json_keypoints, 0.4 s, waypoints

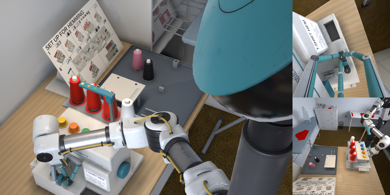R 621 -375 886, -5 -10 -99, 81 57 -10, 18, tips 0 -15 200, 15 3 199, -15 6 200. Base. Camera -46 292 2243, 32 -61 -72, -89 -46 0
{"arm": {"points": [626.5, -363.2, 1005.4, 605.1, -385.8, 887.9, 636.3, -363.9, 884.3], "thumb": [0.0, -14.5, 199.8], "index": [15.5, 3.4, 198.5], "middle": [-15.1, 5.7, 200.5]}, "base": [0.0, 0.0, 0.000]}

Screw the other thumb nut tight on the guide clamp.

{"arm": {"points": [626.4, -363.6, 1001.8, 604.7, -368.1, 882.5, 637.3, -384.7, 882.8], "thumb": [0.0, -14.7, 199.8], "index": [9.4, 10.6, 199.7], "middle": [-12.7, 7.7, 199.0]}, "base": [0.0, 0.3, 0.000]}
